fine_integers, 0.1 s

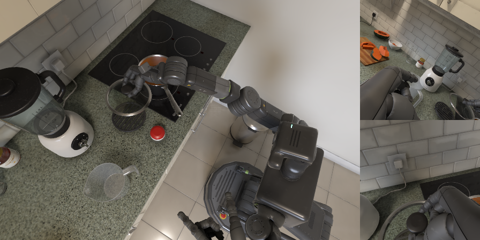R 788 60 180, 33 59 -74, 87 -48 0, 20, tips 14 23 124, 14 71 125, 6 44 63, -10 41 57, -22 41 52. L 375 283 321, 72 -58 -38, -64 -77 -4, 72, tips 15 12 123, 16 -105 124, 6 -44 75, -10 -40 66, -22 -39 60. Camera 452 322 775, 16 -39 -91, -87 -50 6
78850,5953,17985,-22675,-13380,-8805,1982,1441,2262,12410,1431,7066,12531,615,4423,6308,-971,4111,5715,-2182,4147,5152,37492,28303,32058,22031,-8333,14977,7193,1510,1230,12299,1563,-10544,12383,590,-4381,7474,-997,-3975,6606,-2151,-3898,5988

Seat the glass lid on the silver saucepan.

78780,1621,19898,-22650,-13428,-8779,512,1599,4056,12009,1711,5240,12084,614,4503,6239,-980,4107,5722,-2168,4211,5037,37476,28213,32086,22032,-8351,14992,7186,1502,1195,12310,1576,-10563,12423,591,-4380,7463,-1002,-3975,6602,-2060,-3915,6004
